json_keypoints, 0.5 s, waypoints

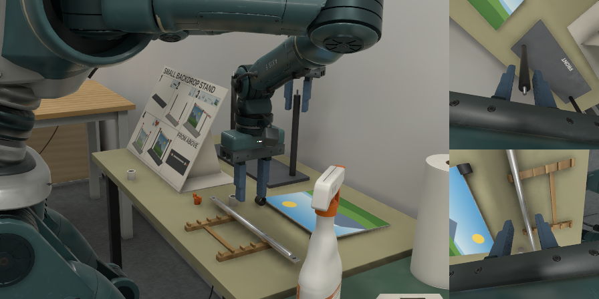R 341 -158 85, 0 0 -100, -100 1 0, 36. L 585 29 186, 0 1 -100, -55 83 1, 29. Base. Camera -161 -911 465, 48 82 -31, 86 -50 2
{"right": {"points": [341.2, -158.2, 205.4, 368.9, -158.3, 85.3, 313.1, -158.0, 85.4]}, "left": {"points": [585.0, 27.8, 306.1, 571.2, 49.1, 186.2, 598.3, 8.0, 185.9]}, "base": [0.0, 0.0, 0.000]}

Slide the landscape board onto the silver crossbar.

{"right": {"points": [341.6, -157.9, 205.2, 369.0, -158.1, 85.1, 313.2, -157.5, 85.3]}, "left": {"points": [585.9, 28.3, 306.1, 561.0, 26.7, 186.1, 609.9, 32.7, 186.0]}, "base": [-0.2, 0.0, 0.000]}
